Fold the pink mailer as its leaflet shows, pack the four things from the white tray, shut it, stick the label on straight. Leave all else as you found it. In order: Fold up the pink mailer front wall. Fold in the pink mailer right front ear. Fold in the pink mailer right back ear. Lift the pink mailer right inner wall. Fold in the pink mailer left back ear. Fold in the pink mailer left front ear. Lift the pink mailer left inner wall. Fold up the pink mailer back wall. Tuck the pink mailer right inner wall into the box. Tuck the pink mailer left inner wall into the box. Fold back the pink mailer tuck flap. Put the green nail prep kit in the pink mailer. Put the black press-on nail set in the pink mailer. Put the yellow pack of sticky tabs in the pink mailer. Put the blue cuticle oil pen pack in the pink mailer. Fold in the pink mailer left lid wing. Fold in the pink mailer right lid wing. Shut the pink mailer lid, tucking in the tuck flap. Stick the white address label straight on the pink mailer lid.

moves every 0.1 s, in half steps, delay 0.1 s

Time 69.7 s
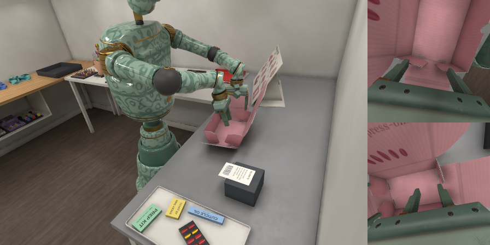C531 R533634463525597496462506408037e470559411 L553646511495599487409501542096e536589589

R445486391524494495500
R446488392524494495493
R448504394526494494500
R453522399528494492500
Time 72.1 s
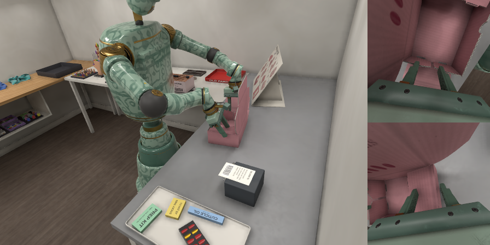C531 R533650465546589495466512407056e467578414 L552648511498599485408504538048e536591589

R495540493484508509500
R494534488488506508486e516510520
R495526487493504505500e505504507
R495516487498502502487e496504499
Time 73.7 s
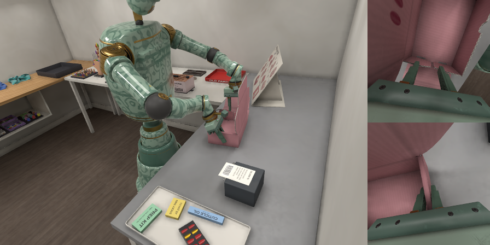C531 R531658461543589484460503408013e467581416 L552648511498599485408504538048e535591589

R499508494497500503495
R499508496498500502495
R499508496500500502497
R501514496
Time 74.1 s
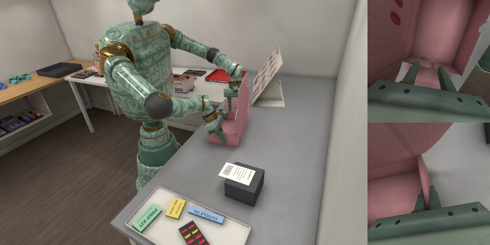C531 R531658461542589482460501408009e468581417 L552648511498599485408504538048e535591589

R500522498
R500530498500500502506
R501536496500500502506 L502518502
R501532496 L502512502
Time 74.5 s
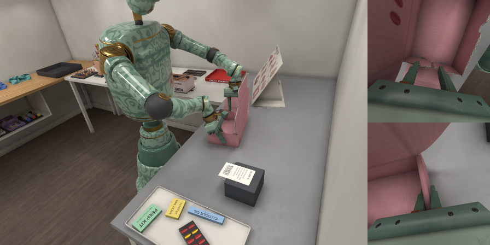C531 R531660461542589482459501409010e468582417 L552648511499599485408505538048e535591589

R500528498 L502502502
L502488502
R501522496 L502474509502496500509
L496462528502476492500
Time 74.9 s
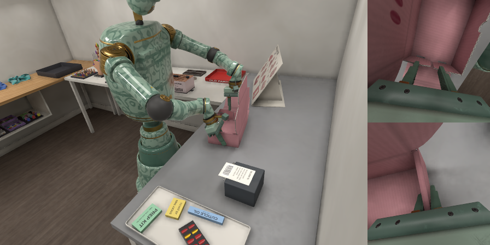C531 R531662461541590482459501409010e468583418 L552647511498599486408504538049e536590589

R501518496498498498500 L491460547501454488496
R503512497 L501468549497438497497
R503504497 L515476542490428508497
L525478534486422515497
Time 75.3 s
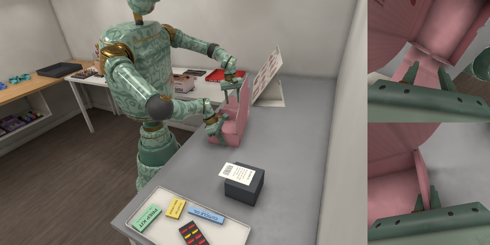C531 R531662461541590482459500409010e468583418 L551639521507599485400508501054e536585602

L527478533483422519500
R500502498 L530478531481424520497
L530480531481424520500
L530478531481422520497
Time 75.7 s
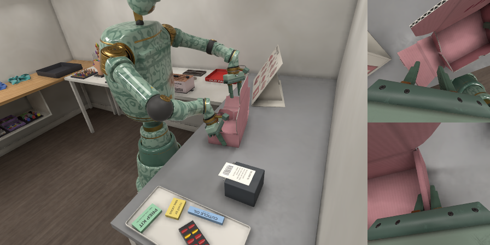C531 R531662460541590483460501408010e468583418 L558634528505597475417490446045e534581612

L529482535481428520500
L534500551480448518497
L536522566476472517500
L530544558474492515497
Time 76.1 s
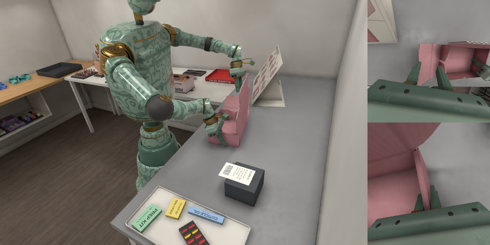C531 R531662460541590483460501408010e468583418 L564632536505594465450472418039e531580621

L520560539475502511500
L505562505480504506497
L490552479487502503500
L488530479495502503497
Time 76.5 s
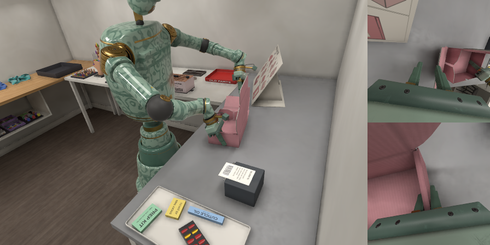C531 R531662460541590483460501408010e468583418 L568643544497586449455453424033e524584627

L492514488500500502497
L494508490500500500497
L494506492500500500497
L494506492502502500497
